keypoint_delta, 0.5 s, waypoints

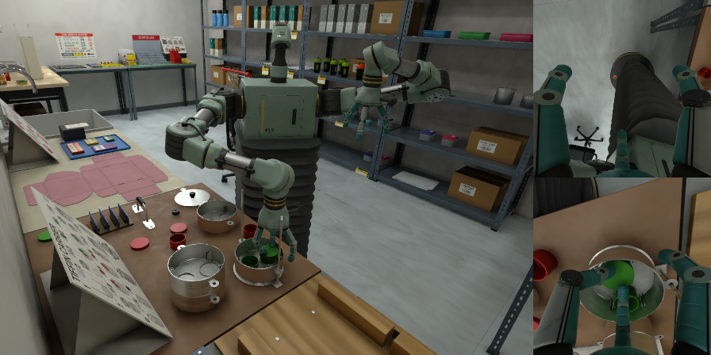R 37 588 741, 0 100 0, -7 0 -100, 54, tips 0 -19 145, 55 32 147, -18 13 144. L 347 312 1051, 0 100 0, -44 0 -90, 142, tips 0 82 147, 71 -41 147, -71 -41 147. Base. Camera 1499, 2 43 90, 100 -4 0

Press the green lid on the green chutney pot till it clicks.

R499510499499501494500500503t500496504i500500500m502491503 L500500499500501499500500499 B500500500
